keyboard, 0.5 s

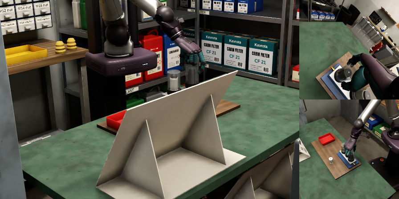R 152 496 1726, -2 100 1, 88 2 -47, 57, tips 15 11 125, 24 83 126, 7 83 126, -10 40 66, -22 39 59. Base. Camera 629, -1 34 94, 100 3 0

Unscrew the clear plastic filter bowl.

> r1 e29 x1
